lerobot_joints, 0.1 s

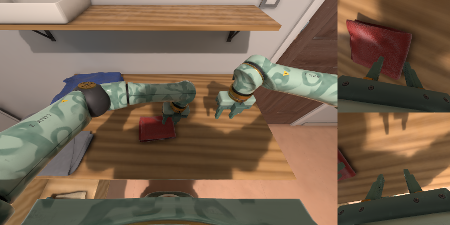R joints 87 53 -88 117 -133 105 30, 432 -230 920, 0 0 -100, 2 -100 0, 48. L joints 80 -1 -97 72 108 -113 -60, 461 -5 823, -1 25 -97, 12 -96 -25, 49. Torso joints 312. Base. Head 0 54. Camera 149 -1 1338, 58 0 -81, 0 -100 0
{"right_j1.pos": 86.6, "right_j2.pos": 53.1, "right_j3.pos": -88.0, "right_j4.pos": 116.5, "right_j5.pos": -132.7, "right_j6.pos": 104.8, "right_j7.pos": 29.7, "right_grip.pos": 44, "left_j1.pos": 79.9, "left_j2.pos": -1.0, "left_j3.pos": -97.0, "left_j4.pos": 71.9, "left_j5.pos": 108.4, "left_j6.pos": -113.1, "left_j7.pos": -60.0, "left_grip.pos": 44, "t1.pos": 312.1, "forward.pos": 0.0, "left.pos": 0.0, "turn_left.pos": 0.0, "pan.pos": 0.0, "tilt.pos": 54.4}

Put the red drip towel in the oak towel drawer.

{"right_j1.pos": 86.6, "right_j2.pos": 53.2, "right_j3.pos": -88.0, "right_j4.pos": 116.5, "right_j5.pos": -132.6, "right_j6.pos": 104.8, "right_j7.pos": 29.6, "right_grip.pos": 44, "left_j1.pos": 78.0, "left_j2.pos": -2.7, "left_j3.pos": -97.1, "left_j4.pos": 68.7, "left_j5.pos": 106.1, "left_j6.pos": -111.7, "left_j7.pos": -61.7, "left_grip.pos": 44, "t1.pos": 312.1, "forward.pos": 0.0, "left.pos": -0.1, "turn_left.pos": 0.0, "pan.pos": 0.0, "tilt.pos": 54.4}
